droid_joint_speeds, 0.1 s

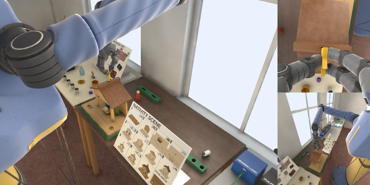R joints 103 15 -111 115 -68 5 20, 610 55 338, -3 2 -100, -98 22 3, 3, tips 0 -12 176, 15 13 178, -15 12 178. Torso joints 916. Base. Camera -199 -813 1048, 63 49 -60, 61 -79 -1

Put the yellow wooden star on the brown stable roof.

[-0.04, -0.01, -0.02, -0.01, 0.01, -0.04, 0.00, 1.00, 0.000, 0.000, 0.000, 0.000, 0.000, 0.000, 0.000, 0.000, 0.000, 0.000, 0.000, 0.000, 0.00]
